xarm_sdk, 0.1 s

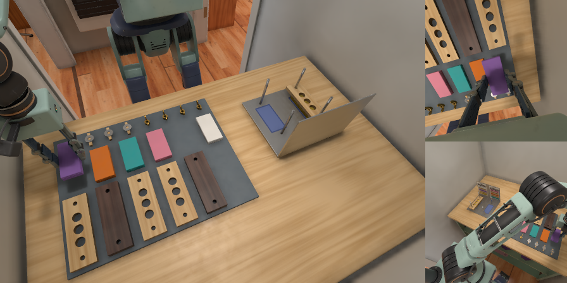R 485 -354 99, 1 0 -100, -1 -100 0, 44. Base. Camera 862 -169 605, -47 26 -84, 41 91 5
arm.set_servo_cartesian([485.1, -353.7, 99.4, 179.7, -0.4, -0.8])
arm.set_gripper_position(271)
base.move(0.0, 0.0, 0.0)

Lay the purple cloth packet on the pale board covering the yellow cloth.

arm.set_servo_cartesian([487.9, -306.7, 115.4, 179.9, -0.1, -0.8])
arm.set_gripper_position(226)
base.move(-0.1, -0.1, 0.0)
